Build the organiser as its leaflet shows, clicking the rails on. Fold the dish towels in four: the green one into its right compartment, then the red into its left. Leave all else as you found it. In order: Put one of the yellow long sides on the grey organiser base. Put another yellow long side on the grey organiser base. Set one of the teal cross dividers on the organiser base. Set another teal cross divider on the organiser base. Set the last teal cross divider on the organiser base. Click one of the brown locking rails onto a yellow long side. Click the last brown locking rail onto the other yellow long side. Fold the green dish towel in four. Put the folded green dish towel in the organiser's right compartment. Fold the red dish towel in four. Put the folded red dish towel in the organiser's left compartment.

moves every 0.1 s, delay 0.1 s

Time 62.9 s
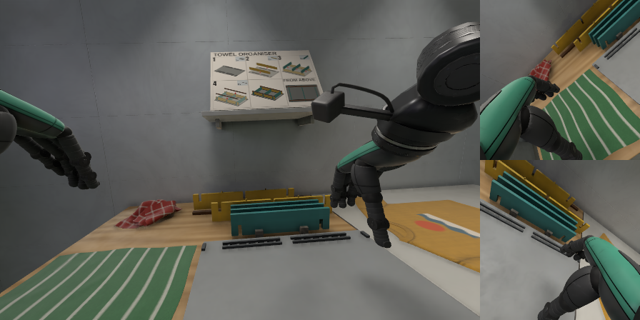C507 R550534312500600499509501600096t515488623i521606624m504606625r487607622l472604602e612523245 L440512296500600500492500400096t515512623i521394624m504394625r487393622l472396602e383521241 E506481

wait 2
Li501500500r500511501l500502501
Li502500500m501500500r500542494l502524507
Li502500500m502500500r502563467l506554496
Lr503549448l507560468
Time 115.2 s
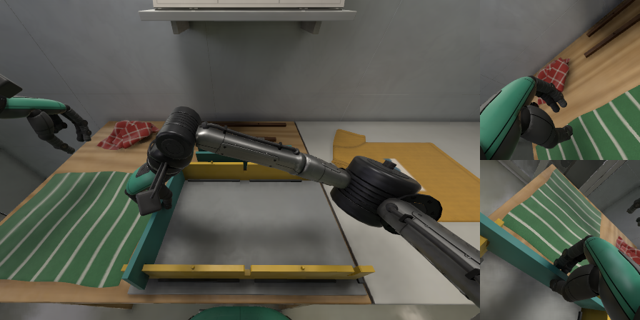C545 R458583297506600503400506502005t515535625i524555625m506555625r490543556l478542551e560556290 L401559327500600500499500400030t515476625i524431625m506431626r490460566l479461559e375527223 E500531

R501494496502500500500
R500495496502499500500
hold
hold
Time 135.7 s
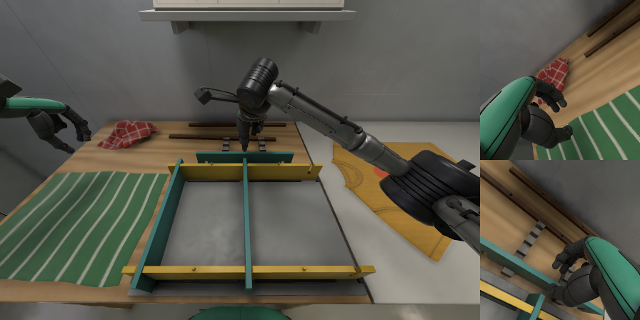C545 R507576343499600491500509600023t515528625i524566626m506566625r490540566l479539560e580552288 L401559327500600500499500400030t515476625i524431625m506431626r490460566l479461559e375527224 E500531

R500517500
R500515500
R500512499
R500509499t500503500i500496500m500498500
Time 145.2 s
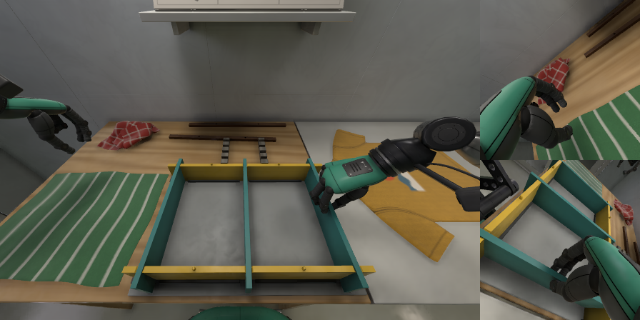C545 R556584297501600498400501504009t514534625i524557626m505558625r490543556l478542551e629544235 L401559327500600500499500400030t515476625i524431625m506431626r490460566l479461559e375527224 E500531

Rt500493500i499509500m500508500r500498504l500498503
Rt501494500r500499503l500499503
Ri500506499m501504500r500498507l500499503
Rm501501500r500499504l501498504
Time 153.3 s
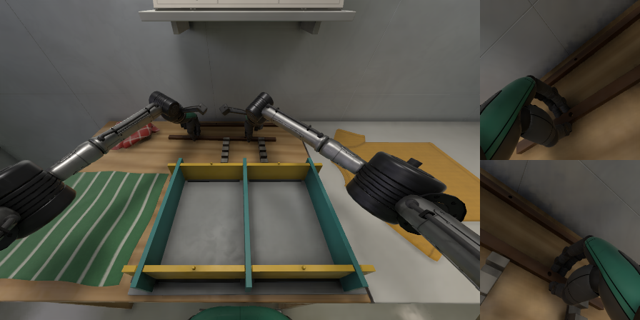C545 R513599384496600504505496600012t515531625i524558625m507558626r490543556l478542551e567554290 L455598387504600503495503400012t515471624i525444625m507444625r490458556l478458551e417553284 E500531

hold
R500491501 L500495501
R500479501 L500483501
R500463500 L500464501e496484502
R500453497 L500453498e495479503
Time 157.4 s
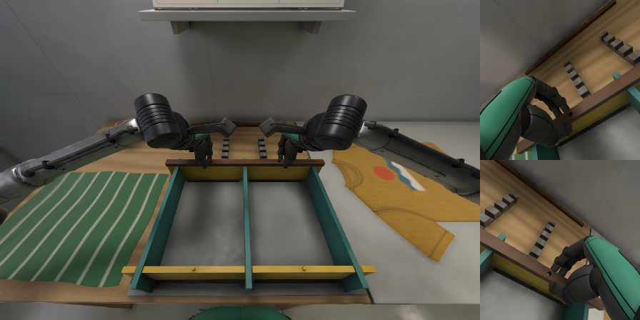C545 R535579330496600503501497600012t515531625i524558625m507558626r490543556l478542551e612552266 L478578331503600503498503400012t516471624i525443625m507444625r490457556l478458551e399551272 E500531

R501501500 L499502500
R501504500 L499504500
R501505500 L499505500t501474491i497512496m498513494
R501506500 L499506500
R501507500 L499507501
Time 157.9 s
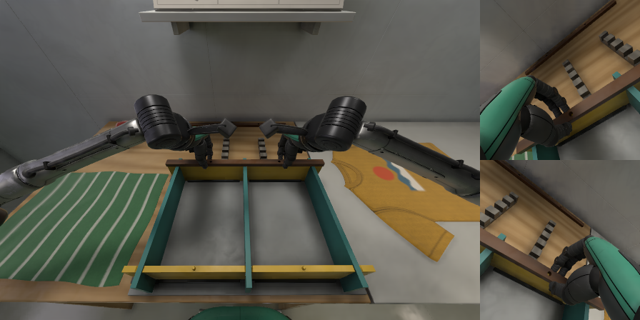C545 R535579330496600504501496600012t515531625i524558625m507558626r490543556l478542551e612552267 L478578331503600504498504400012t516471624i525443625m507444625r490457556l478458551e399551272 E500531

hold
R501507500 L499507500
hold
hold
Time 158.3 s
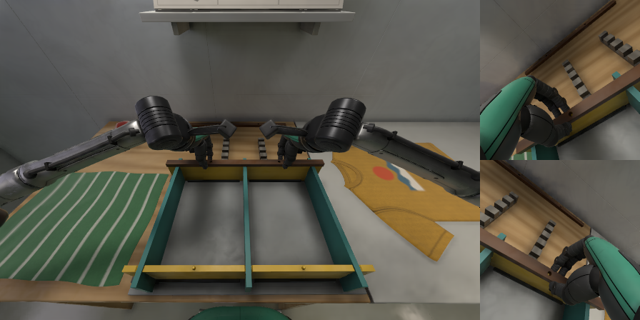C545 R536579330496600504501496600012t515531625i524558625m507558626r490543556l478542551e612552266 L478578331503600504498504400012t516471624i525443625m506444625r490457556l478458551e399551272 E500531

R501504500 L499504501
R501501500 L499501501
R500499500 L499499501
R500497500 L499497500
R501496500
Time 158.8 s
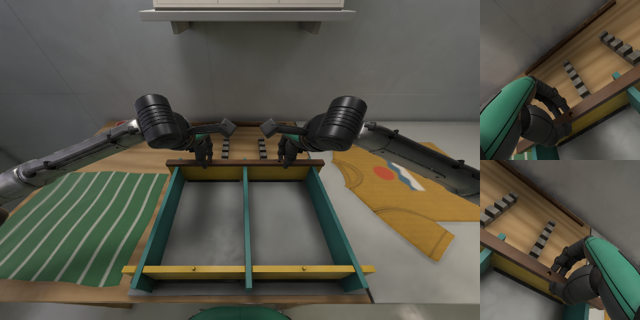C545 R536579329496600503501497600012t515531625i524558625m507559626r490543556l478542551e612552266 L478578331503600503498503400012t516471624i525443625m506444625r490457556l478458551e399551272 E500531

hold
L499498500
hold
hold
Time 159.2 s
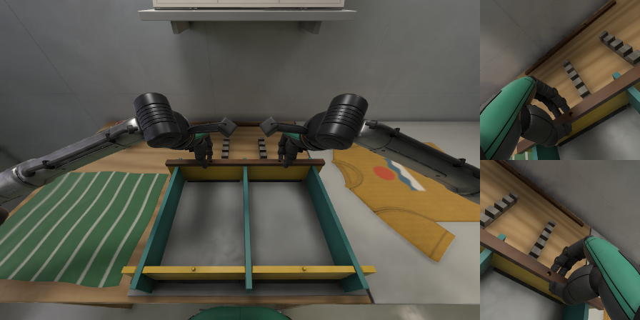C545 R536578329496600503501497600012t515531625i524558625m507559626r490543556l478542551e612552266 L478577331503600503498503400012t516471624i525443625m506444625r490457556l478458551e399551272 E500531

R500500500 L499500500
R500501500t501521493i498491497m499489495 L499502500t501480494i497510496m499510495
R501501500t500507498i499497499m500496498 Lt500493499i499503499m500503499
Rt500499500i500501500m500501500 Lt500501500i500499500m500499500
Rt500499500i500501500m500501500 Lt500501500
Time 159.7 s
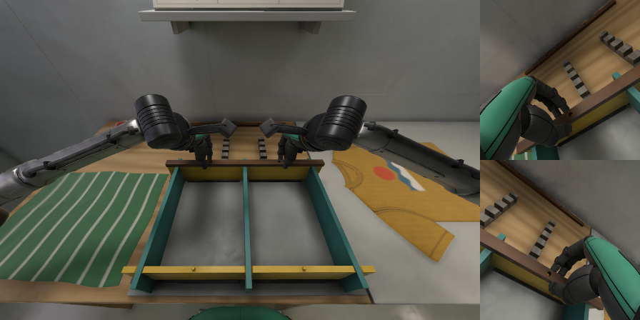C545 R536579330496600503501497600014t515530625i524559625m507559626r490543556l478542551e612552266 L478578331503600503498503400014t515472625i524443626m506443625r490457556l478458551e399551272 E500531

Rt500499500i500502500m500502500 Lt500501500i500498500m500498500
Rt500498500i500502500m500502500 Lt500502500i500498500m500498500
Rt500495500i500505500m500507500r500499501l500499501 Lt500505500i500493500m500493500r500501501l500501501
Rt500491499i500511500m500511499r500499502l500500503 Lt500509500i500488500m500487500r500501502
Rt500494499r500498506l500499504 Lt500506500i500489500r500502506l500501504
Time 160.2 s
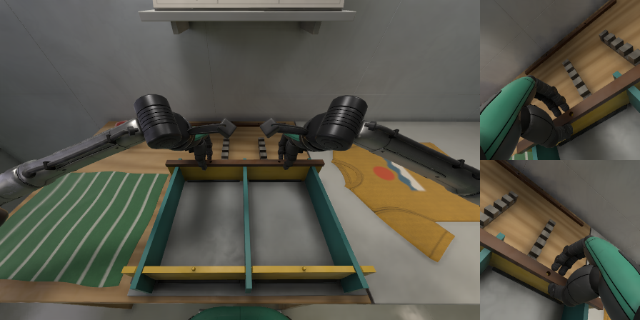C545 R536579330496600503501497600021t515527625i524562625m507563626r490543556l478542551e612552266 L477578331503600503498503400021t516475625i525439626m506439626r490457556l478459551e399551272 E500531

Rr500499504l501498506 Lt500501500i499493500r500501504
Rr500499506 Lr500501507l501501506
Rr500499505l500500502 Lr500501505
Rr500499503l500500502 Lr500501503l501501504
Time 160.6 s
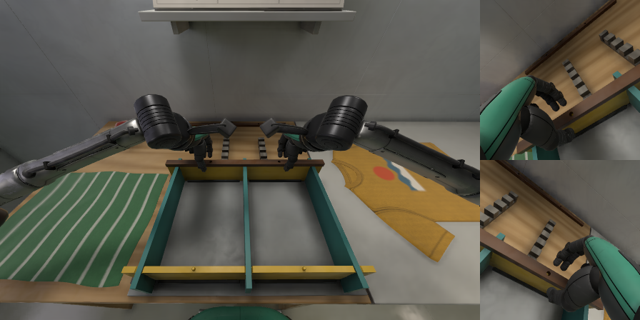C545 R536579330496600503501497600036t515521624i524572625m507572625r490541562l478540557e612552266 L477578331503600503498503400037t516480625i524428626m506428626r490459562l478460556e399551272 E500531

Rr500500502 Lr500500501
R500496499 L500497500r500500501
R500479499l501499501 L500482500
R500463500 L500469500
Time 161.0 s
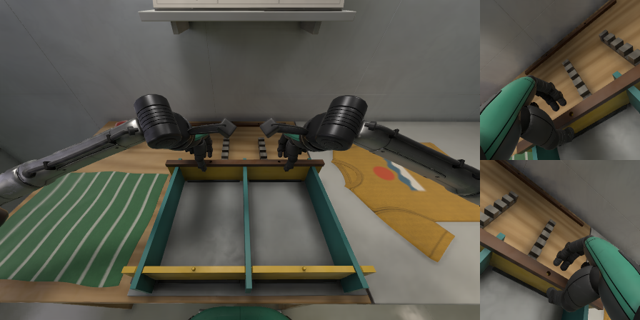C545 R536579329496600503501497600037t515521624i524572625m507572625r490540566l478540559e612552266 L477578331503600503498503400036t516479625i524428626m506428626r490460566l479461559e399551272 E500531

R500470500 L500474499
hold
hold
R500500500
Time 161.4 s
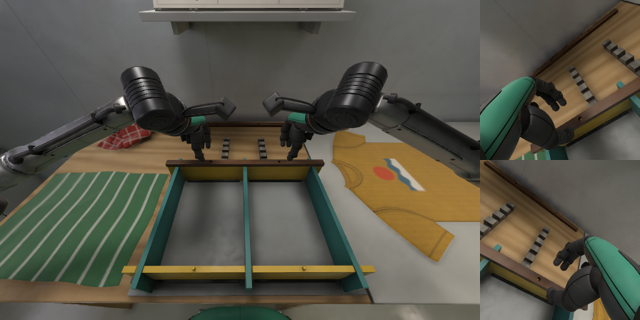C545 R536568330496600503501497600037t515521624i524572625m507572625r490540566l479539560e611549269 L477569331503600503498503400036t516479625i524427626m506428626r490460566l479461559e400548274 E500531

hold
hold
R500499499
hold
R500499500
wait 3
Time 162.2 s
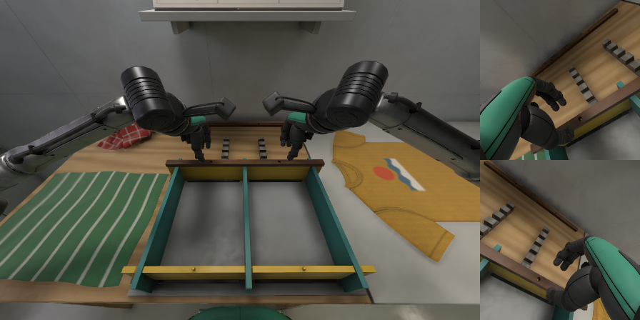C545 R536568329496600503501497600037t515521624i524572625m507572625r490540566l479539560e611549269 L477569331503600503498503400036t516479625i524427626m506428626r490460566l479461559e400548274 E500531

R499501510 L499501511
R497502522501500500500 L498502523501500500500t499499500i500501500
R496504537502500500500t500504500i499498500m499498500r500500499l500500499 L497504537502500500500
R495506547503500500500t500501500i500499500m499499500r501500500l501500500e484500515 L497506547503500500500e511499509
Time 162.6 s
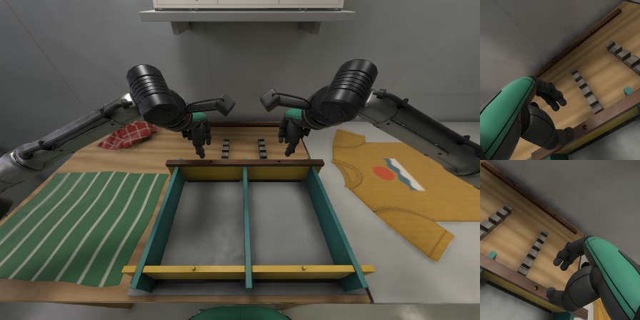C545 R535569336496600504501496600036t515521624i524572625m507572625r490540566l479539560e609549271 L477570337503600504498504400036t515479625i524428626m506428626r490460566l479461559e401548275 E500531

R495507552504500500500t500504500i500498500m500497500r500500499l500500499 L496506552504500500500e513498511
R495506553504500500500t500499500i500501500m501500500r500500501l500500501 L496506552504500500500e515499512
R495506552504500500500i500501500m500501500 L495506552504499500500m500501500e517500512
R495505553504500500500t500499500m500501500 L496506552505499500500t500499500
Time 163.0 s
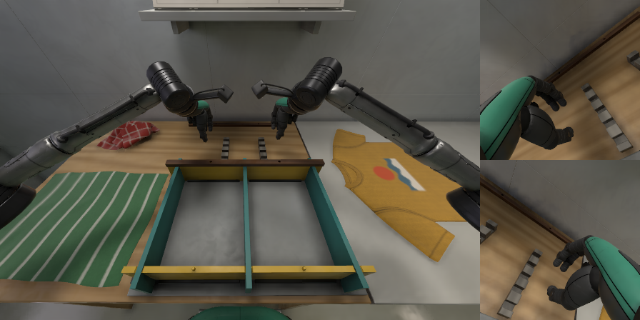C545 R533572357496600507501493600032t515523624i524571625m507570625r490540566l479539560e601549278 L475572358503600507498507400035t515478625i524428626m506428626r490460566l479461559e406548279 E500531

R495506553505500500500 L496505552505500500500
R495506552505500500500t500499500l500500499 L496506552504500500500i500501500
R495506552505500501500t500504500i500498500m500498500r500500499 L496506553504499500500
R495506553504500501500t500501500i500499500m500499500 L496505553505499500500
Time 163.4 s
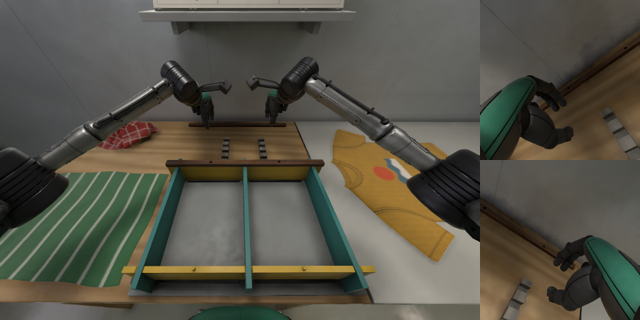C545 R531574379496599512501488599034t515522624i524572625m507571625r490540567l478539560e589549285 L473575380503599511498511401033t515478625i523429626m506429626r490460566l479461559e416548285 E500531

R495506553504501500500t500505499i500497499m500497499 L496505552505500500500
R495507551505501500500t500499500i500500501m500501500 L495506551505500500500
R495513541i500501500 L496513541505499500500
R497521531504500500500 L498519531
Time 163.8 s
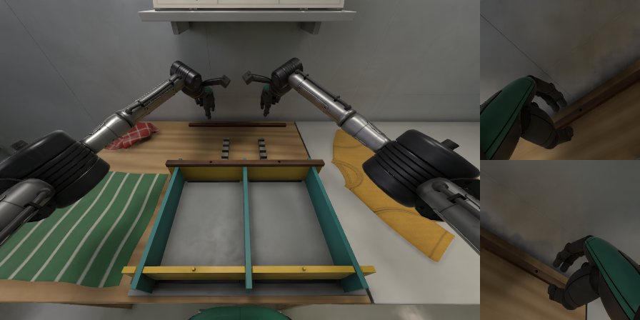C545 R529578400496599516501484599030t515525624i524570626m507570625r490540566l478539559e571545292 L471578401503599516499516401033t515477625i523429626m506429626r490460566l479461559e433544291 E500531

R498525521 L499524522
R499526511 L500524512502500500500
R500523503 L500522504
R500513501 L499513501
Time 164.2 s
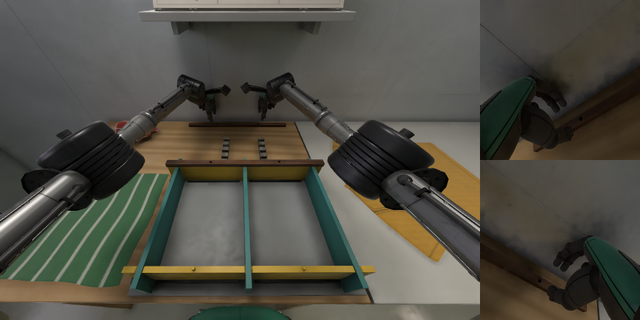C545 R528588408496598518501482598032t515524624i524571625m507571625r490540566l478539559e555541294 L471588409503598518499518402032t515477625i523429626m506431625r490460566l479461559e448542294 E500531

R500505501
hold
L500500500500500500500m501497500
hold
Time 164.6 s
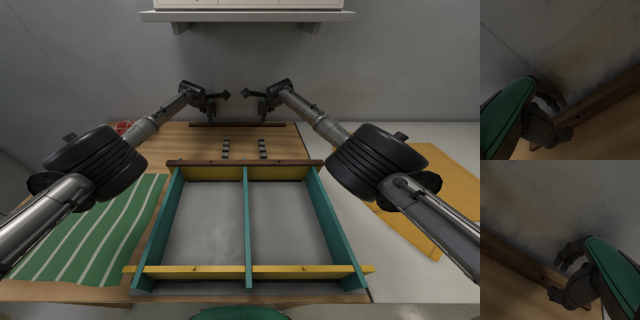C545 R528590408496598519501481598032t515524624i524571625m507571625r490540566l478539559e554543293 L471590409503598519499519402032t515477625i523429626m506431625r490460566l479461559e449543294 E500531

Lt500499499m501496500
hold
hold
R501500501 Lm500495500
Lm500494501
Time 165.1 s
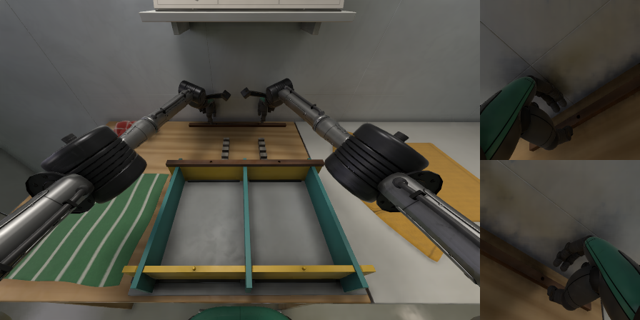C545 R528590408496598519501481598032t515524624i524571625m507571625r490540566l478539559e554543293 L471590409503598519499519402031t515476624i523429626m507432625r490460566l479461559e449544294 E500531

hold
R500501501 Lm500493501
hold
hold
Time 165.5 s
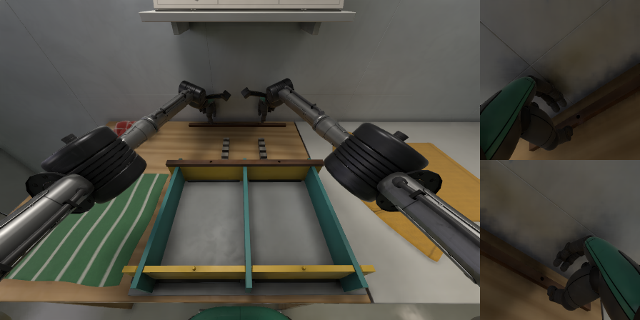C545 R528590408496598519501481598032t515524624i524571625m506570625r490540566l478539559e553542293 L471590409503598520499520402031t515476624i523429626m506431625r490460566l479461559e449544294 E500531

R500500498 L500500497
R500502491 L500501490m500493500
R501503486e536515497 L500502486e468511496
R501503484 L501502484m500502500
